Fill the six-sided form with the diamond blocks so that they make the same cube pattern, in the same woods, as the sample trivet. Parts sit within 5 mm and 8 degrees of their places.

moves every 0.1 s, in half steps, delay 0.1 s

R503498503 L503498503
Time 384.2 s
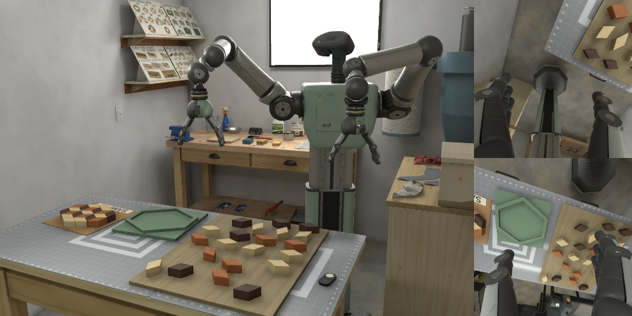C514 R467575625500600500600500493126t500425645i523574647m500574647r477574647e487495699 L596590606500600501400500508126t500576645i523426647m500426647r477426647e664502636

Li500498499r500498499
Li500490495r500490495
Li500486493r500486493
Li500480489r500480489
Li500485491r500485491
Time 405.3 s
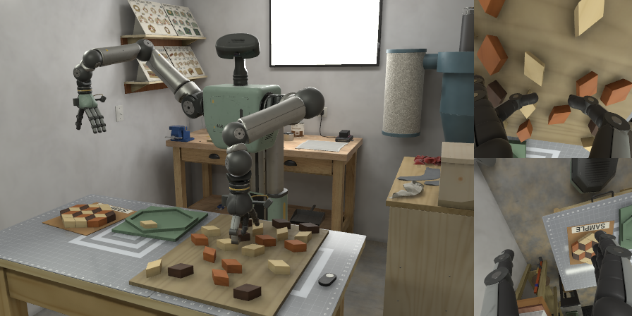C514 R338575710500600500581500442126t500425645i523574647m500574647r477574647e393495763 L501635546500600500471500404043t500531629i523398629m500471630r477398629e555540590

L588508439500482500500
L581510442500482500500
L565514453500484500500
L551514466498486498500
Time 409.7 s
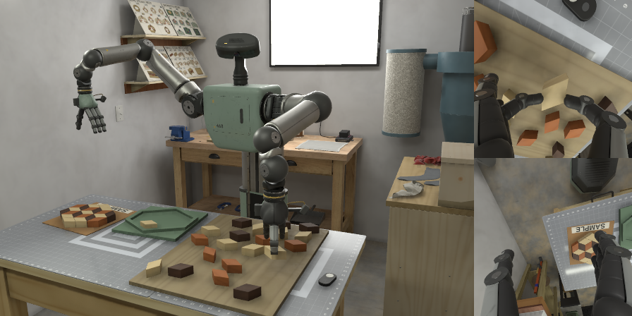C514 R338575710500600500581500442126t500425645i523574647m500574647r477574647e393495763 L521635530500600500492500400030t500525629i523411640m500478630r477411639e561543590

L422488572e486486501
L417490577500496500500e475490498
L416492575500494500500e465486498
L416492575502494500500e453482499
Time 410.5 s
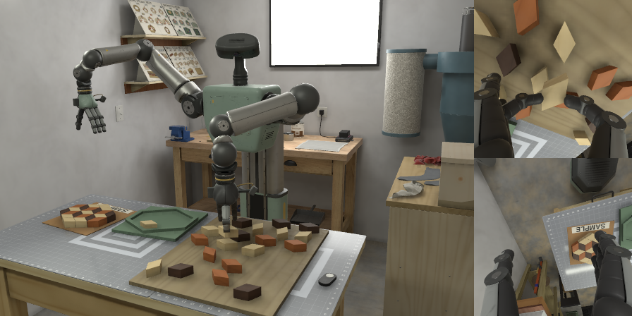C514 R337575710500600500581500442126t500425645i523574647m500574647r477574647e393495763 L486631561501600499501499400029t500525629i523413641m500478630r477415641e550537591

L416498575500494500500e428490507
L416502575500494502500e428502507
L416502575502496502500
L418502574500496502500
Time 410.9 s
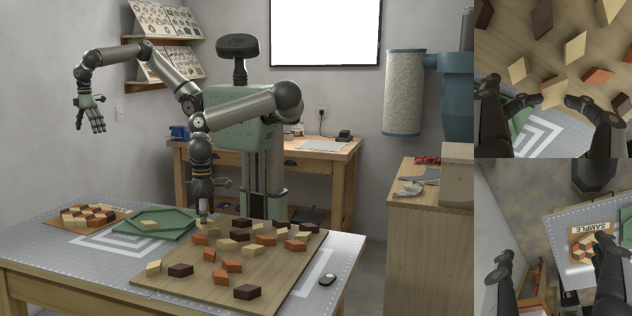C514 R337575711500600500581500442126t500425645i523574647m500574647r477574647e393495763 L468631577501600499505499400029t500525629i523413641m500478630r477415641e536534592

L418504574500494500500e418506519
L418504574500494500500e412492531
L418506574500494502500e411492537
L422508572500496502500
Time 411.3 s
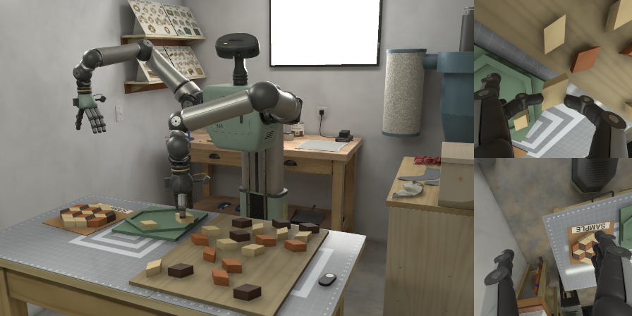C514 R337575710500600500581500442126t500425645i523574647m500574647r477574647e393495763 L449632593501600500509500400029t500525629i523413641m500478630r477415641e519534596

L429508564500496502500
L443512553500496502500
L457512541500496500500
L474508525500496500500
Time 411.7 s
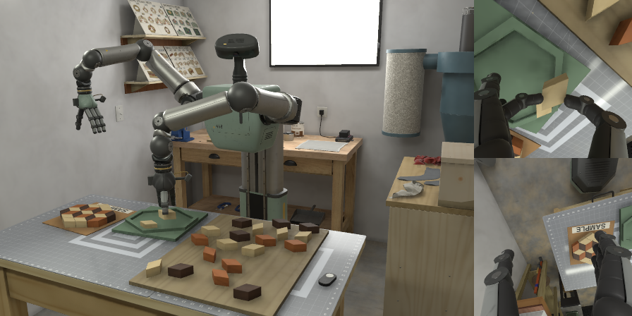C514 R337575711500600500581500442126t500425645i523574647m500574647r477574647e393495763 L433635607501600500512500401029t500525629i523413641m500478630r477415641e503536604

L487506517
hold
L502500502500500502500
L504498499
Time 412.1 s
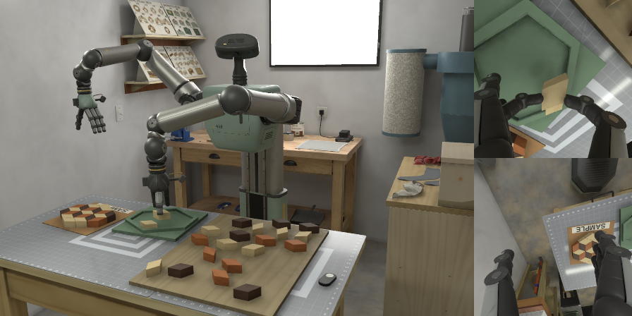C514 R337575711500600500581500442126t500425645i523574647m500574647r477574647e393495763 L429637611501600500514500401029t500525629i523413641m500478630r477415641e498538606

hold
hold
hold
L504498499
hold
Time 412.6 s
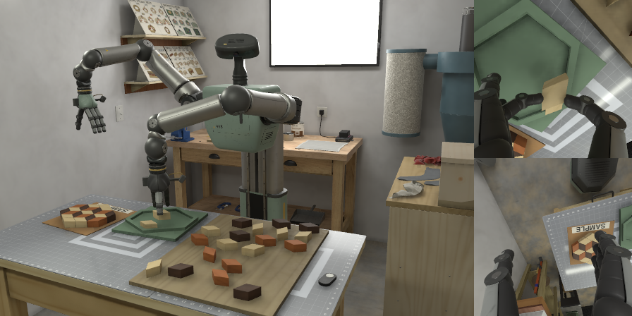C514 R337575711500600500581500442126t500425645i523574647m500574647r477574647e393495763 L429637610500600500514500401030t500525629i523413641m500478630r477415641e499538606

hold
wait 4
L502502498
L499504496
L500504498
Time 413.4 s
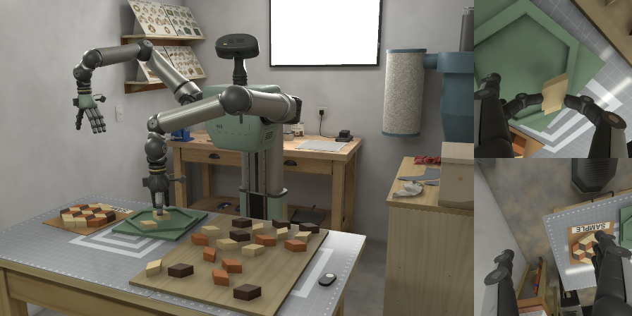C514 R337575711500600500581500442126t500425645i523574647m500574647r477574647e393495763 L429637610500600500514500401030t500525629i523413641m500478630r477415641e499538606

L500504500500498500500
L502508500
L504514501
L502514502
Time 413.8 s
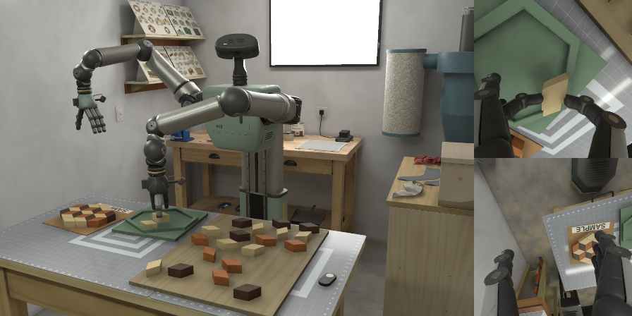C514 R337575711500600500581500442126t500425645i523574647m500574647r477574647e393495763 L428639609501600500515500401030t500525629i523413641m500478630r477415641e498540606

L502514500
L502514500
L504516499
L504516499
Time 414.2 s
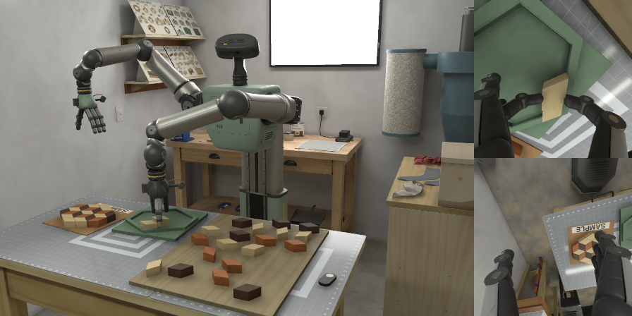C514 R337575711500600500581500442126t500425645i523574647m500574647r477574647e393495763 L428642609500600500515500401030t500525629i523413641m500478630r477415641e497542606

L504514499
L504508499
hold
L502500500
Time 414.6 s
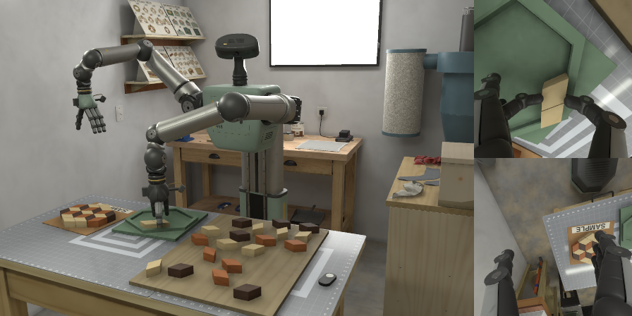C514 R337575711500600500581500442126t500425645i523574647m500574647r477574647e393495763 L428645609501600500515500401030t500525629i523413641m500478630r477415641e497544606

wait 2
Lt500498499m500504498r500501500
L502498500t500499500m500501500r500501500
Lt500501500m500499500r500499500
L502494500r500499500
L506484501t500502500m500499500
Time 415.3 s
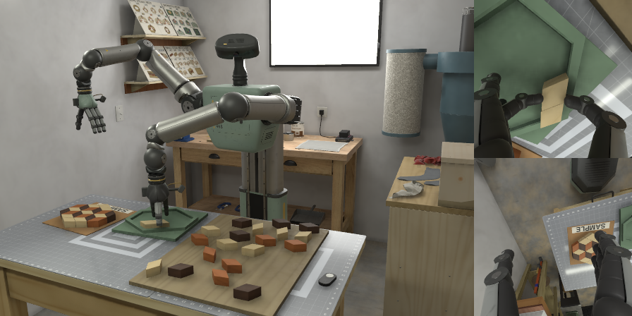C514 R337575711500600500581500442126t500425645i523574647m500574647r477574647e393495763 L428645609501600500515500401030t500526629i523413641m500478630r477415641e497544606

L513474504t500503500i500496498m500497500r500496498
L529468503500494500500t500506500i500490493m500493500r500490493
L549464503500490500500t500504500i500490493r500487491e541474478
L573466501500488502500i500495496r500489492e561472468
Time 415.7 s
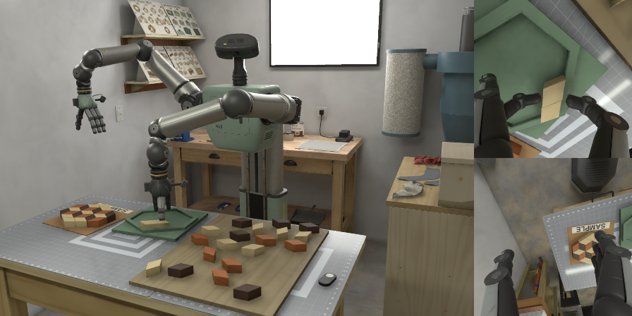C514 R337575711500600500581500442126t500425645i523574647m500574647r477574647e393495763 L432640609500600500518500402038t500529629i523407637m500474630r477409638e500541605

L594474501500488500500i500495496r500492494
L608482502500488500500i500495496
L614488503500488500500i500494495r500497498e596478468
L614494503500488500500e592470479
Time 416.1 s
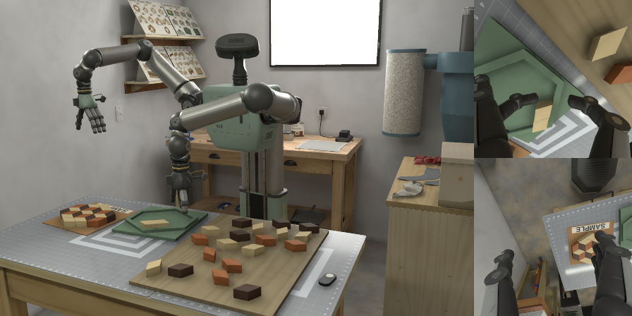C514 R337575711500600500581500442126t500425645i523574647m500574647r477574647e393495763 L452635609500600499527500404043t500531629i523401633m500471630r477399630e517536597

L613498505502488500500i500497497e592482483
L613502503502488500500r500499499e597498484
L614506503502488498500
L610510502500488498500i500497497
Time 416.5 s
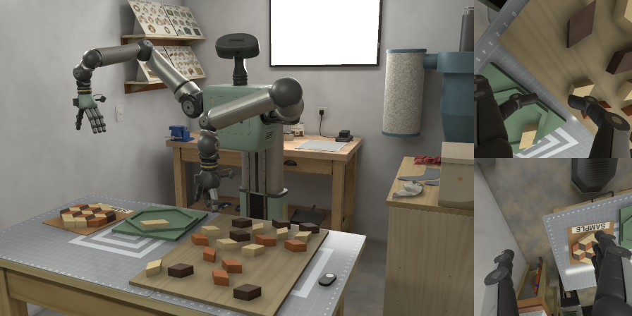C514 R337575711500600500581500442126t500425645i523574647m500574647r477574647e393495763 L476635610499600500535500406043t500531629i523400631m500471630r477399631e539532592

L602516501500488500500
L584518503500488500500
L564516502502490500500
L541514503500492500500
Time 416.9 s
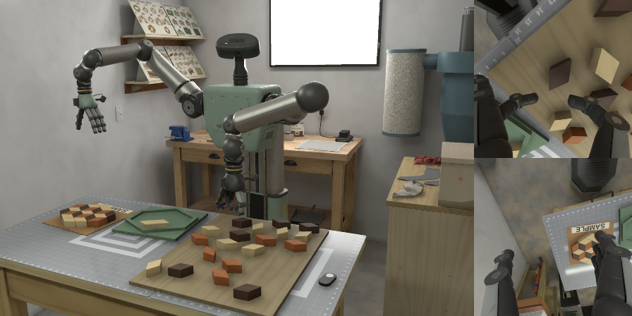C514 R338575711500600500581500442126t500425645i523574647m500574647r477574647e393495763 L496638611499600500543500410043t500531629i523400631m500471630r477399631e559536591

L523510502500496498500
L511506502
hold
hold
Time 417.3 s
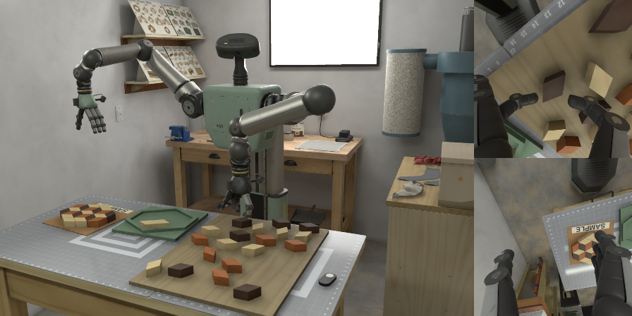C514 R337575710500600500581500442126t500425645i523574647m500574647r477574647e393495763 L500640611500600500546500411043t500531629i523400631m500471630r477399631e564538592

hold
hold
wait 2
L502510500
L502520500
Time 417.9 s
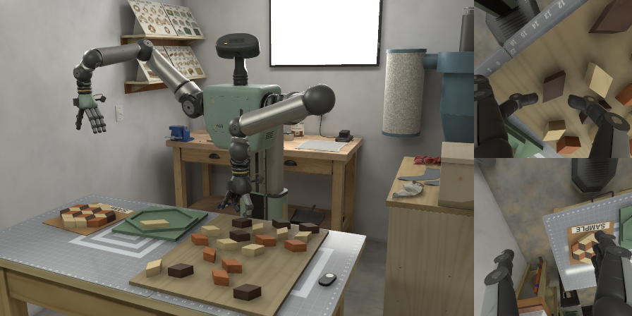C514 R338575711500600500581500442126t500425645i523574647m500574647r477574647e393495763 L500640611500600500546500411043t500531629i523400631m500471630r477399631e564538592

L502524502e491508496
L502522502t500497500i500498498m500501500
L502512502t500494500m500505500
L500506502
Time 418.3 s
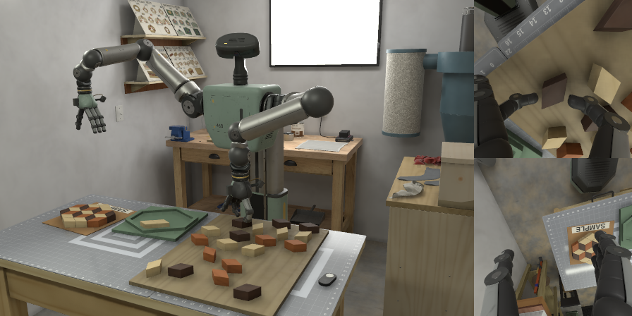C514 R337575710500600500581500442126t500425645i523574647m500574647r477574647e393495763 L500645611500600500546500411042t500531629i523400631m500471630r477399631e563540591

Lm500505500
Lt500497500m500505500
Lm500505500
Lt500502500m500501500
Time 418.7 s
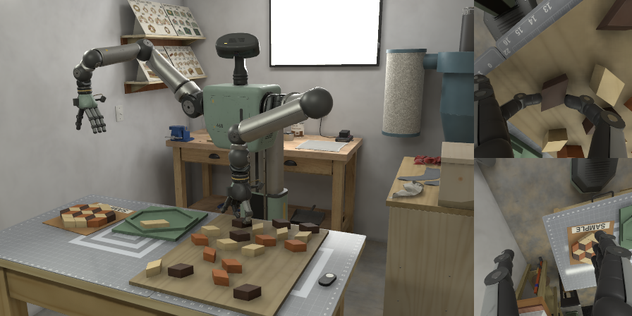C514 R337575711500600500581500442126t500425645i523574647m500574647r477574647e393495763 L500646611500600500546500411031t500526629i523400632m500477631r477399631e562540591

Lt500500499i500498498m500503499r500500499
Lt500499499i500502501m500504498r500503503
Lt500497498i500504503m500505498r500505504
Lt500497499i500504503r500504504
L504498499r500504503
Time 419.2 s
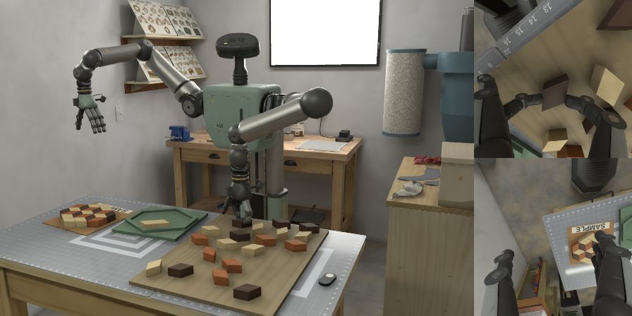C514 R337575711500600500581500442126t500425645i523574647m500574647r477574647e393495763 L500646611500600500546500411030t500526629i523406637m500479630r477403634e562540591

L504496499r500504503
L502490502t500497499i500499499
L500474502t500496499m500504499
L500460502500502502500
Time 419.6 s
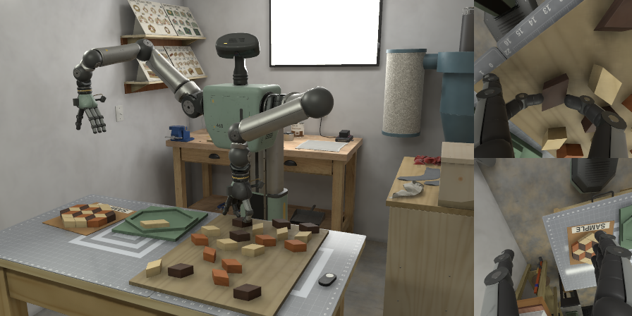C514 R337575710500600500581500442126t500425645i523574647m500574647r477574647e393495763 L500644611500600500546500411030t500526629i523410640m500479630r477409639e563540591

L496454503500506500500
L487456505500512500500
L463466509500522500500
L441476511500532500500e433470500
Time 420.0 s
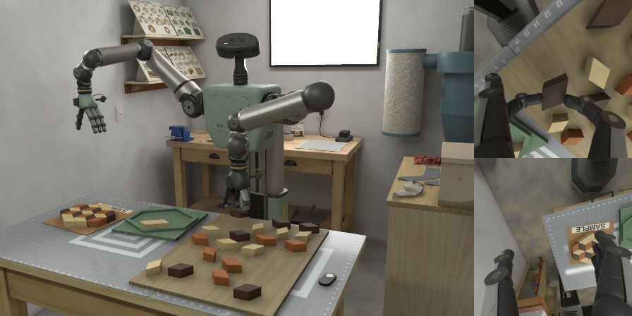C514 R338575711500600500581500442126t500425645i523574647m500574647r477574647e393495763 L498635611500600500540500408029t500525629i523412641m500478631r477410639e564536592

L415482516500538500500
L400484519500540500500
L392488522500540500500
L394492522500538500500
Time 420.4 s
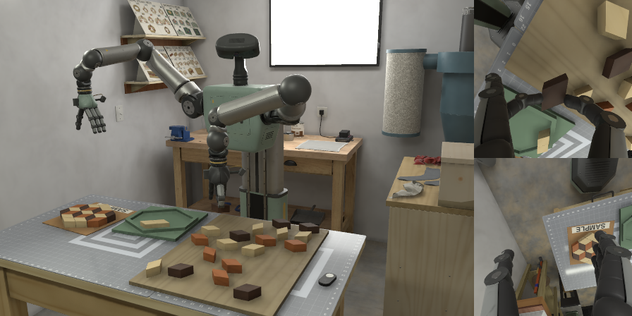C514 R337575710500600500581500442126t500425645i523574647m500574647r477574647e393495763 L478632614500600500512500401029t500525629i523412641m500478631r477410639e545530592

L394492522498538500500
L398494521498538502500e400494529
L398496521500538502500e403492536
L396498519500538502500
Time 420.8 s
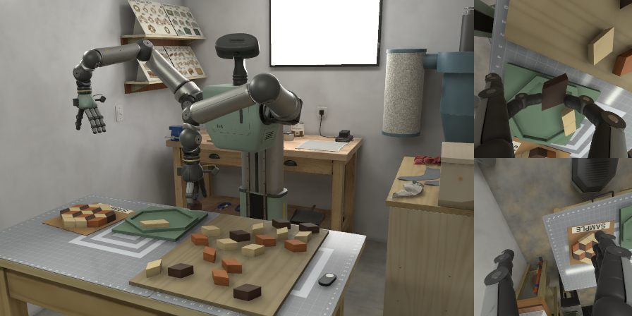C514 R337575711500600500581500442126t500425645i523574647m500574647r477574647e393495763 L455631619500600500483500401029t500525629i523412641m500478631r477410639e522529597

L394500520500538500500
L394500522500538500500
L396502521498538502500
L398506519498538502500
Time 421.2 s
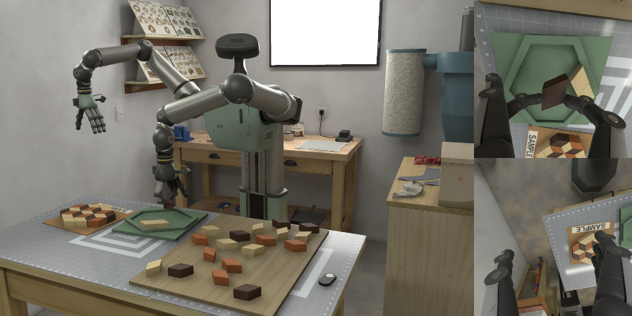C514 R337575711500600500581500442126t500425645i523574647m500574647r477574647e393495763 L431631623501600500456501410029t500525629i523412641m500478631r477410639e501529608

L402508518500540502500
L410510519500538502500
L427512514498536502500
L443512513498532502500
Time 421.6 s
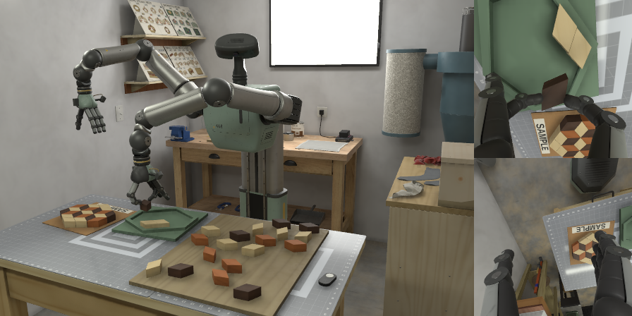C514 R337575711500600500581500442126t500425645i523574647m500574647r477574647e393495763 L410634627500600501432501427029t500525629i523412641m500478631r477410639e483533622

L467508506498522502500
L482504503498514502500
hold
L502500502
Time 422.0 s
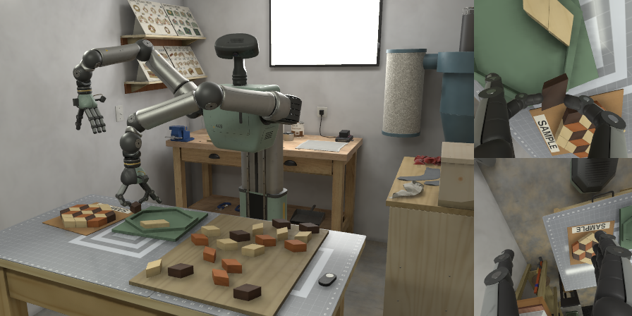C514 R337575711500600500581500442126t500425645i523574647m500574647r477574647e393495763 L402636628500600500421499438029t500525629i523412641m500478631r477410639e475537631

hold
L504498501
hold
hold
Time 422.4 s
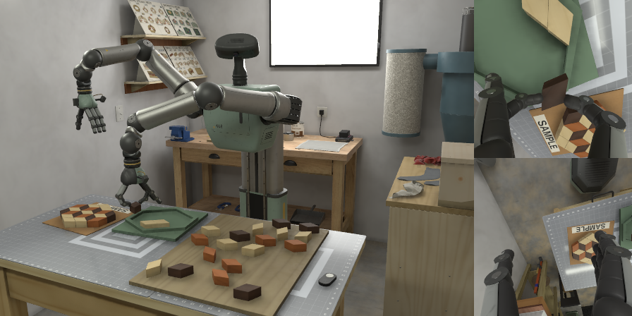C514 R337575711500600500581500442126t500425645i523574647m500574647r477574647e393495763 L402636628499600500421499438029t500525629i523412641m500478631r477410639e475537632

hold
L506498501
hold
hold
hold
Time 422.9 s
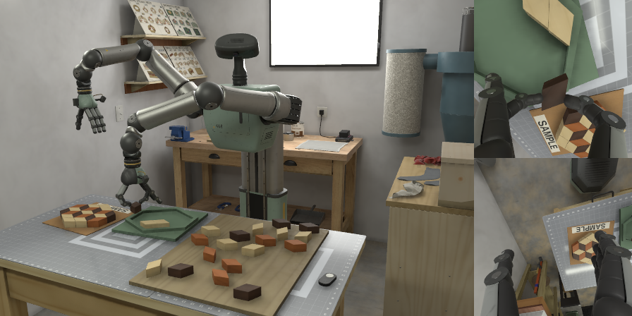C514 R337575711500600500581500442126t500425645i523574647m500574647r477574647e393495763 L403636628499600500422499438029t500525629i523412641m500478631r477410639e476537631

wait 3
L504514499502500500500
L504528499
L504528501502500500500e490536502
L504518501e492532501
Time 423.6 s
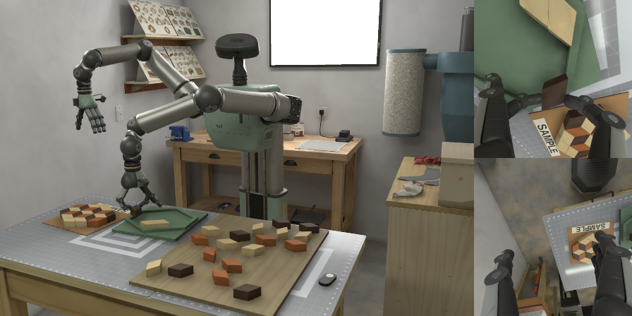C514 R337575711500600500581500442126t500425645i523574647m500574647r477574647e393495763 L403640628500600500421500438029t500525629i523412641m500478631r477410639e475539631

L506516499
L504514501
L502514500m500506498
L500514500
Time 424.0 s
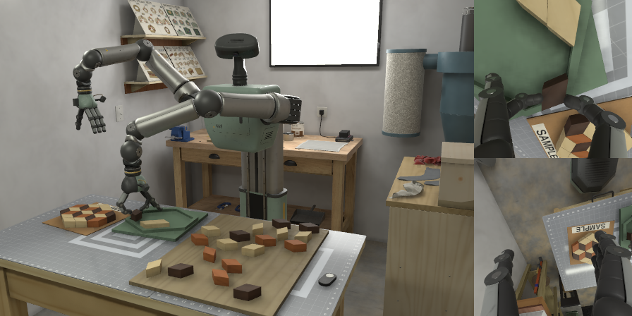C514 R337575711500600500581500442126t500425645i523574647m500574647r477574647e393495763 L403643628500600501422500438029t500525629i523412641m500478631r477410639e475543631

hold
L502504502
hold
hold
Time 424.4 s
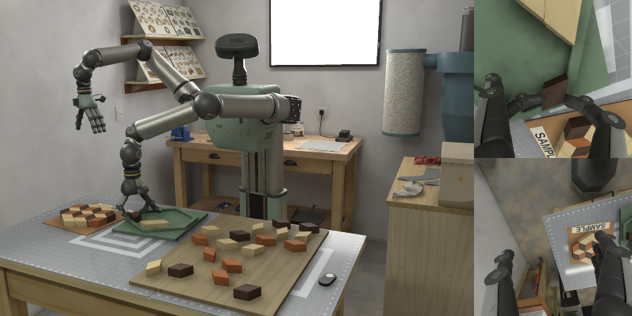C514 R337575711500600500581500442126t500425645i523574647m500574647r477574647e393495763 L402645628500600501422500438029t500525629i523412641m500478630r477410639e474545631

Lt500498499i500497498m500504498
L504498499t500499500i500499499m500501500r500499500
Lt500501500i500499500m500499500
L504494499
L506484501500498500500t500502500m500499500r500500501
L512474500500496500500t500503500i500497498m500497500r500499499
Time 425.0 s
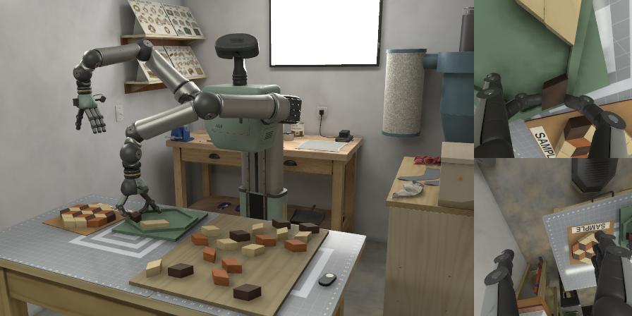C514 R337575711500600500581500442126t500425645i523574647m500574647r477574647e393495763 L402645628500600501422500438030t500526629i523413641m500478631r477410639e474545631

L528468495500486500500t500505500i500492494m500494500r500494495
L546464487500476500500i500490492m500494500r500495496
L570470481500470500500i500491493r500493495
L589476475500468500500i500492494r500489491
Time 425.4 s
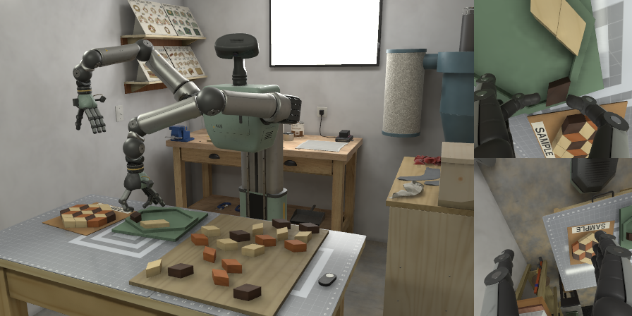C514 R337575711500600500581500442126t500425645i523574647m500574647r477574647e393495763 L407639627500600501428500430039t500529629i523406636m500473631r477409639e479540625

L598484472500468500500i500495496m500499500
L604488470502468498500
L607490472502468498500i500499499r500493494
L607492472500468500500i500498498e587490445
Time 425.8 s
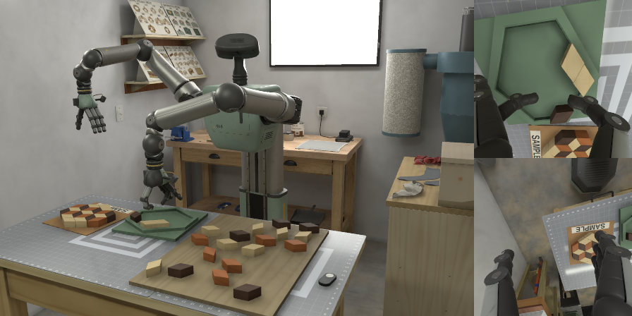C514 R338575710500600500581500442126t500425645i523574647m500574647r477574647e393495763 L427635621500600501447500415042t500531629i523399631m500471631r477403634e496536609

L606494470500466500500r500496496
L608496470500466498500
L608498470502468498500i500497497
L606500470500468500500e596498470
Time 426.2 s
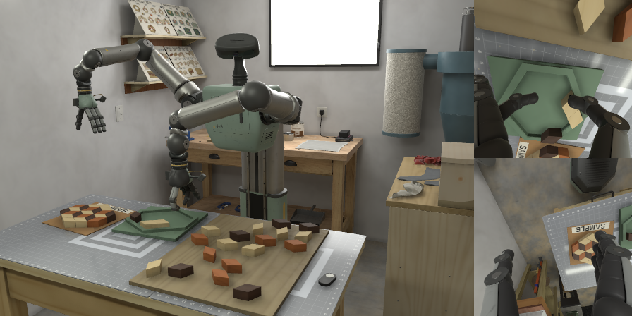C514 R337575711500600500581500442126t500425645i523574647m500574647r477574647e393495763 L450634614500600500470500405043t500531629i523400631m500471631r477398630e517535597

L606500470500468500500e592480483
L606500470500468498500e594482489
L606502470502468498500e600498490
L608504470500468500500e605508495
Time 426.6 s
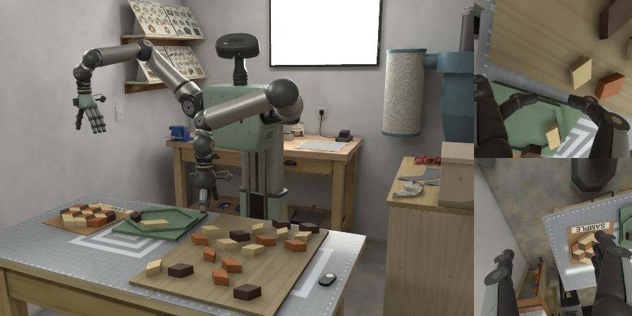C514 R337575711500600500581500442126t500425645i523574647m500574647r477574647e393495763 L472634607500600500494500400043t500531629i523399631m500471631r477398629e539532592

L608504470500468500500
L606506470500468500500
L600510471500468498500
L595514474500468498500
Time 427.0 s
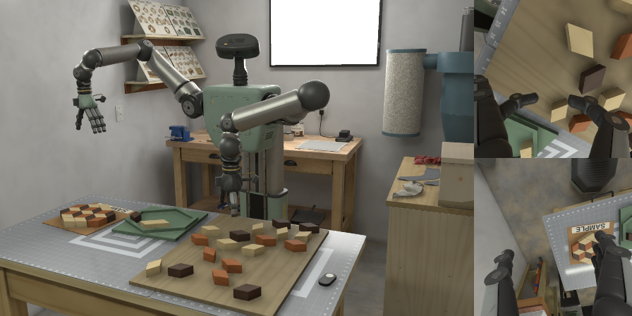C514 R337575711500600500581500442126t500425645i523574647m500574647r477574647e393495763 L495635601499600500518500402043t500531629i523399631m500471631r477398629e563535592

L578514479500470500500
L558514485500472500500e550516515
L537512491500480498500e524506508
L522508496500488498500
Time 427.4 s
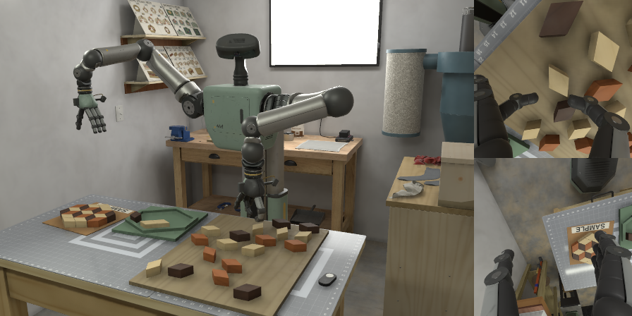C514 R338575711500600500581500442126t500425645i523574647m500574647r477574647e393495763 L512639596500600500540501408043t500531629i523399631m500471631r477398629e580540596

L510504498
hold
hold
hold
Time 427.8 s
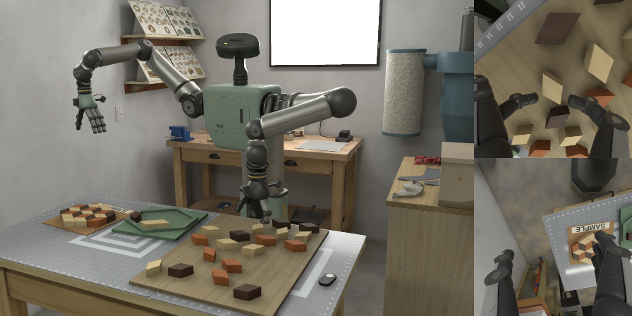C514 R337575710500600500581500442126t500425645i523574647m500574647r477574647e393495763 L514640595500600500545500411043t500531629i523399631m500471631r477398629e582541597

hold
hold
L498500502
hold
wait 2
